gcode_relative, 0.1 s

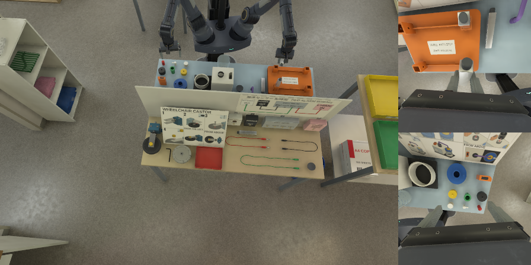R 372 -414 253, 0 0 -100, 0 -100 0, 110. L 469 345 192, -8 11 -99, -33 -94 -8, 25. Base. Camera 1451 -338 1570, -36 3 -93, 12 99 -1

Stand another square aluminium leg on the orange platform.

T2 G91 G1 X10.6 Y15.6 Z3.9 A-1.2 B-3.9 C0.7 S0.0
